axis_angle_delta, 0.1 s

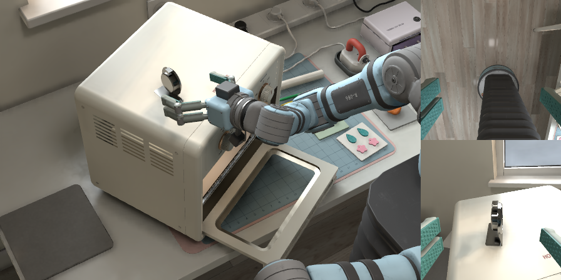R 330 -512 1181, 26 -92 -28, -97 -25 -8, 120. L 536 85 1255, 0 0 -100, 0 -100 0, 120. Camera 809 365 2195, -34 -56 -76, -86 51 1

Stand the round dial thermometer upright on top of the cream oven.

right position: -0.5 2.4 0.9; rotation: 0.15 -0.69 0.71 2.8
left position: 0.0 0.0 0.0; rotation: -0.80 -0.60 -0.03 0.1
